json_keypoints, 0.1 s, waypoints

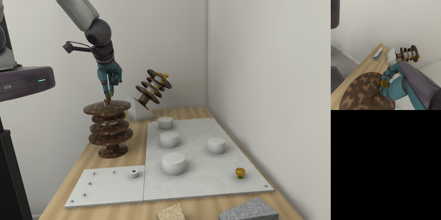R 328 207 1034, 0 0 -100, -36 93 0, 17, tips 15 29 124, 24 61 125, 6 62 125, -10 41 58, -21 40 53. Base. Camera 771 -494 1197, -29 91 -28, 95 29 -5
{"arm": {"points": [328.5, 206.9, 1154.4, 335.0, 189.7, 1034.3, 321.6, 224.3, 1034.4], "thumb": [15.0, 29.5, 124.2], "index": [23.9, 61.2, 125.1], "middle": [6.1, 62.1, 125.0], "ring": [-9.7, 40.6, 57.9], "little": [-21.4, 40.3, 52.6]}, "base": [0.0, 0.0, 0.000]}

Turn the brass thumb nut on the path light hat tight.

{"arm": {"points": [328.0, 207.7, 1155.0, 321.7, 198.3, 1035.0, 334.3, 216.9, 1035.0], "thumb": [16.5, 46.4, 118.6], "index": [22.4, 53.6, 122.5], "middle": [6.3, 55.0, 122.3], "ring": [-10.2, 42.4, 55.8], "little": [-21.4, 41.2, 50.8]}, "base": [-0.2, -0.3, 0.000]}
